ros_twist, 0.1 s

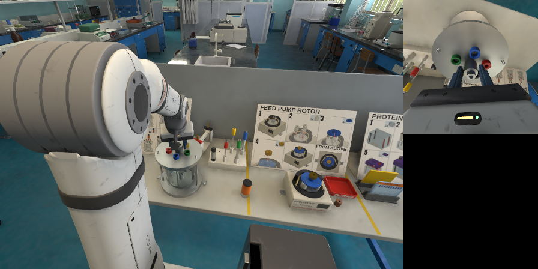R 122 -462 985, 10 -30 -95, 95 32 0, 37. Base. Head -80 37. Camera -62 65 1458, 14 -79 -60, -98 -17 0

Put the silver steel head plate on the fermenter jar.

twist: {linear: {x: 0.000, y: 0.000, z: 0.000}, angular: {x: 0.00, y: 0.00, z: 0.00}}
gripper: {position: 0.040}
cmd_vel: {linear: {x: 0.000, y: 0.000}, angular: {z: 0.00}}
head: {pan: 0.00, tilt: 0.00}
